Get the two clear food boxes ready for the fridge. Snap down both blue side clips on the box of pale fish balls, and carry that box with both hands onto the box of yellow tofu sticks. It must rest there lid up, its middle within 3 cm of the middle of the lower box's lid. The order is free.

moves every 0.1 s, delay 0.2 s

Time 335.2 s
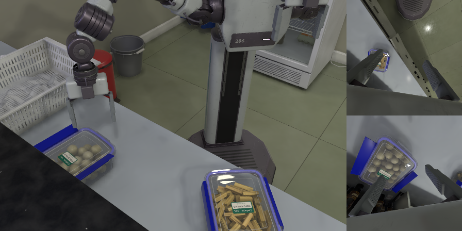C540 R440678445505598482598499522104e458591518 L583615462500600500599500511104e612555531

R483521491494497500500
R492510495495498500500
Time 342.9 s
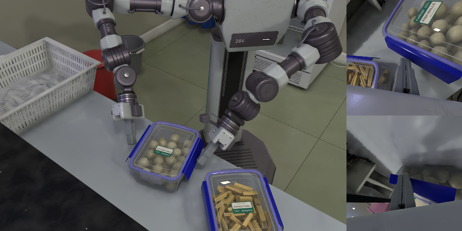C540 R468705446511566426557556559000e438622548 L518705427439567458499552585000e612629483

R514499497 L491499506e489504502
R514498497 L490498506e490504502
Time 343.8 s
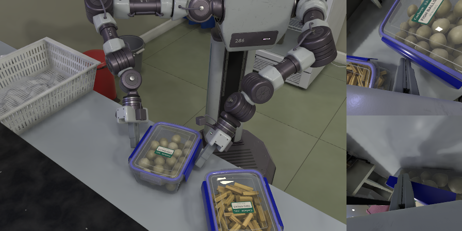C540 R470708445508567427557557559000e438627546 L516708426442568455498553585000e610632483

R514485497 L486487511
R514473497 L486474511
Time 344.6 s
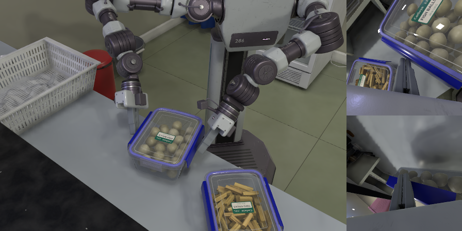C540 R471690444508568427557557560000e438619549 L517690426443569455497553584000e612621484

R540476465497491497500 L514476488501497504500
R545486460497490496500 L519486484501495503500
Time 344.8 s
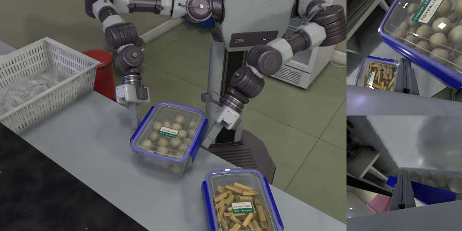C540 R474683440511568428555557562000e438622547 L521683423445569453495553584000e614615484

R547492457498489497500 L521492482501494503500
R550493456498488497500 L523494481500494503500
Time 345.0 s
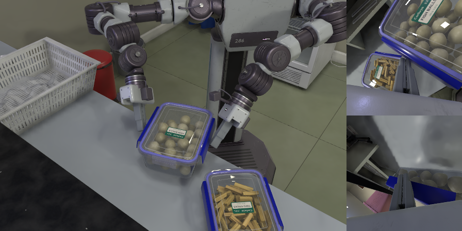C540 R480680433515568428552557564000e439634539 L527680418447569450491553584000e618613484

R551493457498488497500 L523494481500494504500
R551494459498488497500e533514449 L522494481500494504500
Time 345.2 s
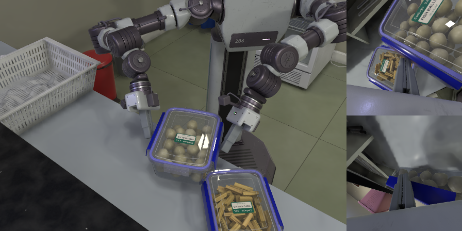C540 R486680424519568429548556567000e443646528 L534680413451569447485553583000e621612484

R551495459498489497500e533504452 L521494480500494504500
R550495459498489498500 L520495480500495504500
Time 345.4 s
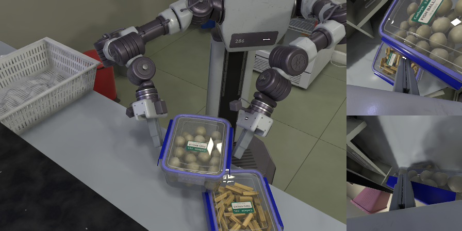C540 R494679416524568431544556570000e449652517 L542680407454569444480553582000e624613484

R550495459498488498500 L520496480500495504500
R551496459499488497500 L520497480500494503500
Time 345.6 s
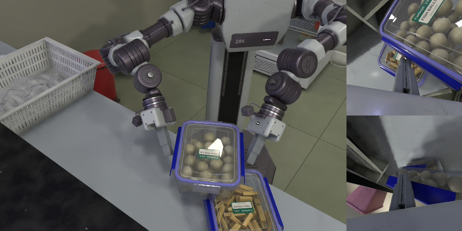C540 R501680407528568432540556573000e455652508 L550680402457569441475553581000e627613483

R550498462499489497500 L519497480499494503500
R546498468498490497500 L514497483499495503500
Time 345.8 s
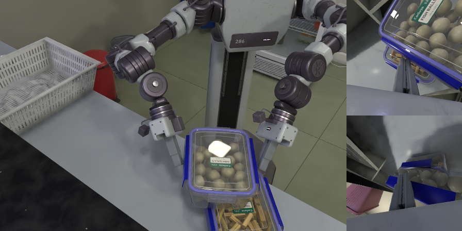C540 R508680399532568434534556575000e461652499 L557680396460569439470553579000e629615483

R541498475498491498500 L508497487499497504500
R533496483 L500497493499499503500
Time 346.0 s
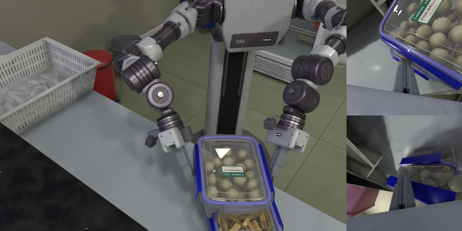C540 R514681391537568436530556577000e469651492 L564681391465569437465553577000e630616483

R527495490499495497500 L494496497499500503500
R521494497499496497500 L488494501
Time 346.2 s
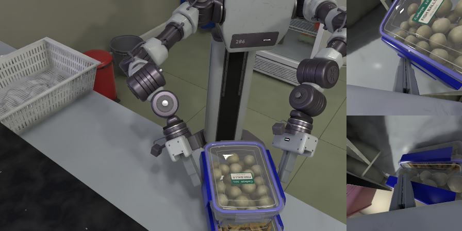C540 R519682385539568438527556578000e475650487 L568682388467569435462553576000e631617483

hold
R516494503
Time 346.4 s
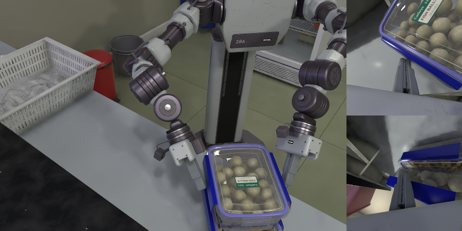C540 R521682383540568438527556578000e478649485 L570682386468569435461553575000e631618482

hold
L484494505
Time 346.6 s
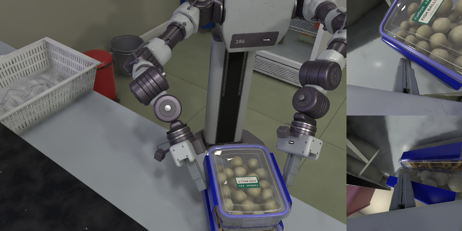C540 R521682383540568438526556578000e478649484 L570682386468569435461554575000e631618482

R516496503 L484496505
R516500503 L484500506
R516504503 L484503506
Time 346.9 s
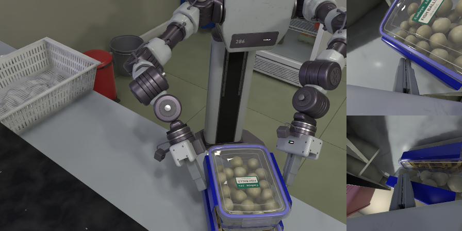C540 R521682383540568438526556578000e478649484 L570682386468569434461554575000e631618482

R516505503 L484504505
R516503503499496497500 L484502505
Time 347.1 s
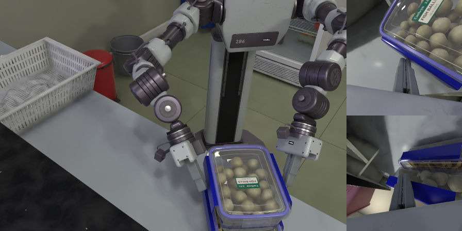C540 R521683383540568438526556578000e478649484 L570683386468569434461554575000e631618482

R516501503 L483501505
R516500503 L483499505
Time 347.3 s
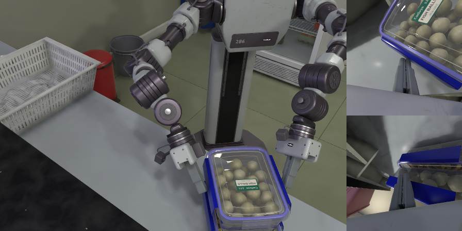C540 R521685383540568438526556578000e478651485 L570685386468569435461554575000e631620482

R516499503 L484499505
hold
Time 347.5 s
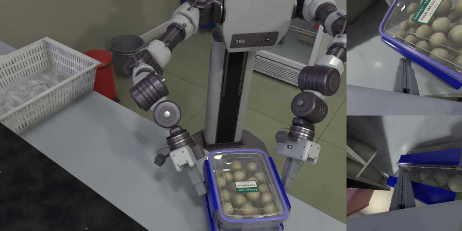C540 R521686383541567438526556578000e478651485 L570687386468569434461554575000e631620482

R516498503
hold
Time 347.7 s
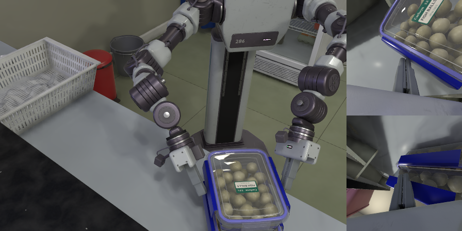C540 R521687383541567438526557578000e478652485 L570687387468568434461554575000e631621482

L484500504
hold
hold
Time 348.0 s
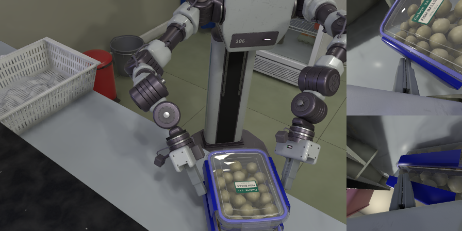C540 R521687383541567438526557578000e478652485 L570687387468568434461554575000e631621482

R511498502 L490500505
R507498502 L497500506
R501498501 L502499506
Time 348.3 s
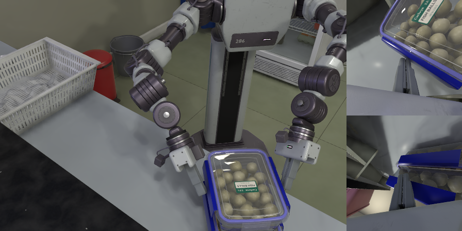C540 R521687383541567438526557578000e478652485 L570687387468568434461554575000e631621482

R494497501500499499540 L508498506500501501540
R489493502500500500540 L511495508500500501540
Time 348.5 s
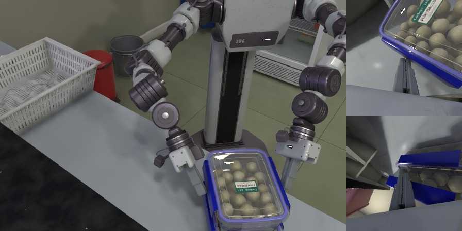C540 R521687383542567438525557578000e478652485 L570687387466568434461553575000e633621482

R486489504500500500540 L514490510500500501540
R486481508500500500540 L511482517500501500540
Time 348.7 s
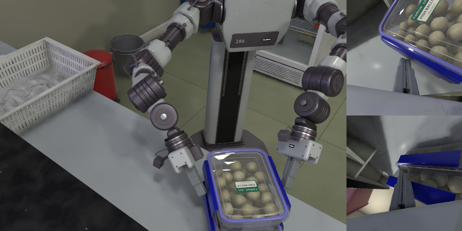C540 R520687383543566439525556579001e478651485 L571687388465567435461553575001e635621482

R487475511500500500540 L509476523500500500540
R489469513500500500540 L506471527500500500540
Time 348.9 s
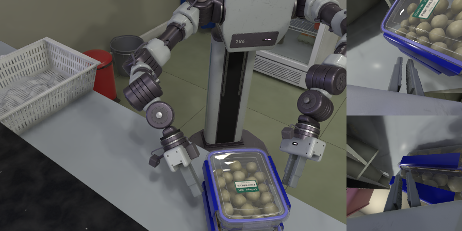C540 R518686383543566439525556579012e477650485 L573686389465567435461553575012e639619483

R490468514500500500540 L506470528501500500540
R493469513500500500540 L504472527501500500540e512476510
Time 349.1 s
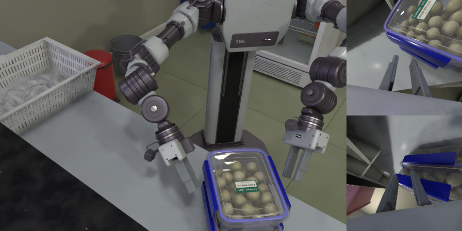C540 R514680385543566439525556579034e475648486 L576681394465567435461553575034e644615484

R494473511500500500540 L503475524500500500540
R497478509500499500540e496485502 L502480519500500500540
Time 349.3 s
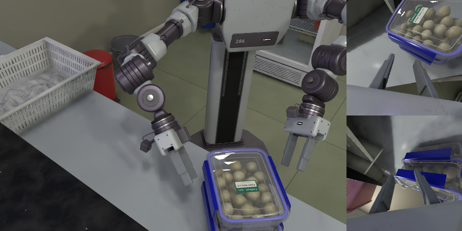C540 R512674388543566439525556579052e473645487 L577675399465567435461553575052e648610486

R498485507500499500533e496488503 L502486513500500500534
R499492504500500500500e498493502 L501492507
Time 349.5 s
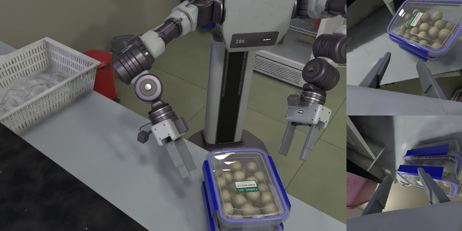C540 R511669390543566439525556579070e471642488 L577670404465567435461553575070e650605488

hold
hold
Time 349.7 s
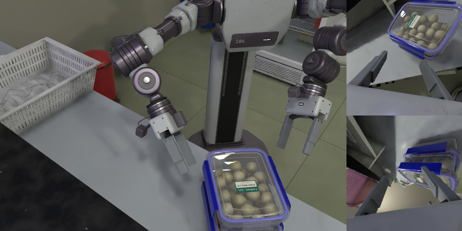C540 R510665391543566439525557579088e470640489 L578667407465567435461553575088e652602490

R501499502
L501499502
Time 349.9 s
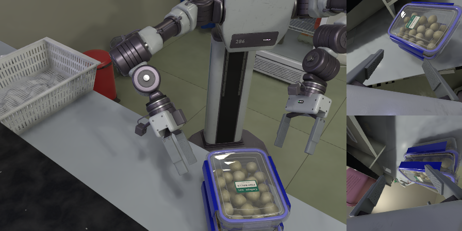C540 R510665391543566439525556579103e469639489 L578666407465567435461553575104e652602490

hold
hold
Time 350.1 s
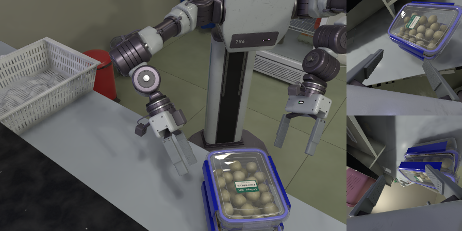C540 R510665391543566439525556579103e469639489 L578666407465567435461553575104e652602490

hold
hold
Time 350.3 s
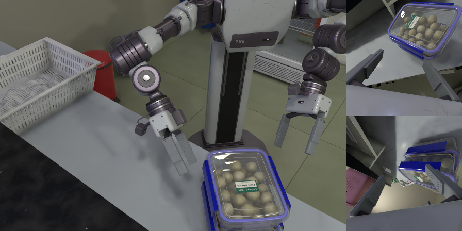C540 R510665391543566439525556579103e469639489 L578666407465567435461553575104e652602490

hold
hold
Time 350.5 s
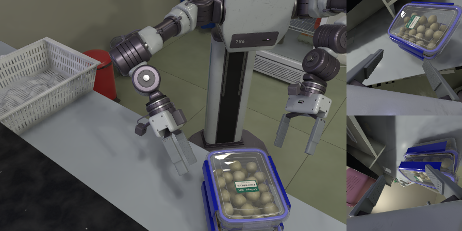C540 R510665391543566439525556579103e469639489 L578666407465567435461553575104e652602490

hold
hold
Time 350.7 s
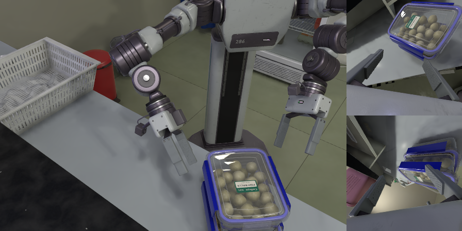C540 R510665391543566439525556579103e469639489 L578666407465567435461553575104e652602490

hold
hold
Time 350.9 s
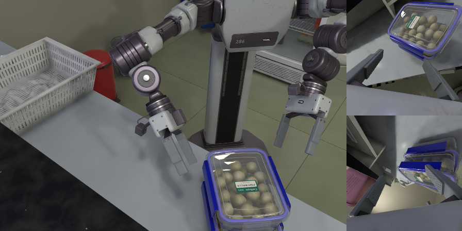C540 R510665391543566439525556579103e469639489 L578666407465567435461553575104e652602490

done
